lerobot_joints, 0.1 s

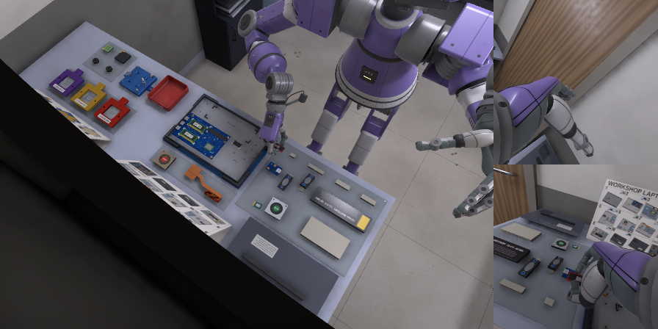R joints 15 52 -30 139 21 -64 64, 346 -127 73, 1 35 -94, 100 1 2, 9, tips 18 30 107, 18 62 108, 6 45 63, -10 43 56. L joints 85 49 -12 128 42 -101 120, 486 247 576, 79 -56 -24, -56 -82 5, 96, tips 15 12 123, 21 -106 124, 4 -106 125, -13 -107 122. Torso joints 501. Base. Camera 848 133 1089, -35 -28 -90, -58 81 -3
{"right_j1.pos": 14.7, "right_j2.pos": 52.4, "right_j3.pos": -30.3, "right_j4.pos": 138.8, "right_j5.pos": 21.2, "right_j6.pos": -63.8, "right_j7.pos": 63.7, "right_grip.pos": 9, "right_thumb_x.pos": 17.7, "right_thumb_y.pos": 29.7, "right_thumb_z.pos": 107.1, "right_index_x.pos": 17.9, "right_index_y.pos": 62.3, "right_index_z.pos": 107.9, "right_middle_x.pos": 6.3, "right_middle_y.pos": 44.5, "right_middle_z.pos": 63.0, "right_ring_x.pos": -9.9, "right_ring_y.pos": 42.8, "right_ring_z.pos": 55.7, "left_j1.pos": 84.6, "left_j2.pos": 48.6, "left_j3.pos": -12.4, "left_j4.pos": 128.5, "left_j5.pos": 42.2, "left_j6.pos": -101.3, "left_j7.pos": 119.6, "left_grip.pos": 100, "left_thumb_x.pos": 15.1, "left_thumb_y.pos": 12.0, "left_thumb_z.pos": 123.1, "left_index_x.pos": 21.1, "left_index_y.pos": -105.7, "left_index_z.pos": 124.2, "left_middle_x.pos": 4.0, "left_middle_y.pos": -106.2, "left_middle_z.pos": 125.3, "left_ring_x.pos": -12.6, "left_ring_y.pos": -106.9, "left_ring_z.pos": 121.5, "t1.pos": 500.5, "forward.pos": 0.0, "left.pos": 0.0, "turn_left.pos": 0.0}

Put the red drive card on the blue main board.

{"right_j1.pos": 11.0, "right_j2.pos": 63.5, "right_j3.pos": -24.4, "right_j4.pos": 134.9, "right_j5.pos": 29.4, "right_j6.pos": -52.1, "right_j7.pos": 63.3, "right_grip.pos": 0, "right_thumb_x.pos": 17.8, "right_thumb_y.pos": 35.5, "right_thumb_z.pos": 104.2, "right_index_x.pos": 19.1, "right_index_y.pos": 55.3, "right_index_z.pos": 104.8, "right_middle_x.pos": 6.3, "right_middle_y.pos": 44.6, "right_middle_z.pos": 62.9, "right_ring_x.pos": -9.9, "right_ring_y.pos": 42.8, "right_ring_z.pos": 55.6, "left_j1.pos": 84.6, "left_j2.pos": 48.6, "left_j3.pos": -12.4, "left_j4.pos": 128.5, "left_j5.pos": 42.2, "left_j6.pos": -101.3, "left_j7.pos": 119.7, "left_grip.pos": 100, "left_thumb_x.pos": 15.0, "left_thumb_y.pos": 12.0, "left_thumb_z.pos": 123.1, "left_index_x.pos": 21.1, "left_index_y.pos": -105.6, "left_index_z.pos": 124.2, "left_middle_x.pos": 4.0, "left_middle_y.pos": -106.2, "left_middle_z.pos": 125.3, "left_ring_x.pos": -12.6, "left_ring_y.pos": -106.9, "left_ring_z.pos": 121.5, "t1.pos": 500.6, "forward.pos": 0.1, "left.pos": -0.1, "turn_left.pos": 0.0}
